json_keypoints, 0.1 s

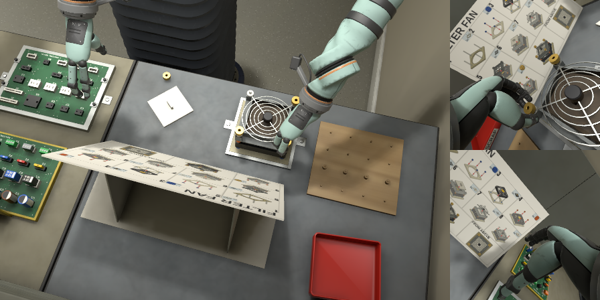R 463 15 244, 0 0 -100, 100 0 0, 81, tips 13 -10 103, 18 89 104, 3 90 105. L 442 405 96, -1 1 -100, -92 39 1, 22, tips 12 -22 105, 20 -57 105, 4 -55 105. Base. Camera 843 374 933, -38 -10 -92, -25 97 0
{"right": {"points": [463.4, 14.7, 364.0, 412.9, 14.7, 244.1, 513.5, 14.5, 243.9], "thumb": [12.6, -10.3, 103.3], "index": [17.8, 89.0, 104.3], "middle": [3.4, 89.6, 105.3]}, "left": {"points": [444.1, 404.5, 216.5, 423.3, 413.5, 96.8, 461.7, 397.1, 96.2], "thumb": [11.8, -21.6, 104.7], "index": [20.0, -56.7, 105.4], "middle": [4.3, -55.2, 104.8]}, "base": [0.0, 0.0, 0.000]}

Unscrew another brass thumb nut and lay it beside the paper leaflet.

{"right": {"points": [462.0, 15.1, 364.6, 411.5, 15.2, 244.6, 512.1, 14.9, 244.5]}, "left": {"points": [443.9, 405.6, 217.6, 427.6, 421.4, 98.0, 457.7, 392.1, 97.3], "thumb": [11.9, -21.6, 104.7], "index": [20.0, -56.9, 105.4], "middle": [4.4, -55.4, 104.7]}}
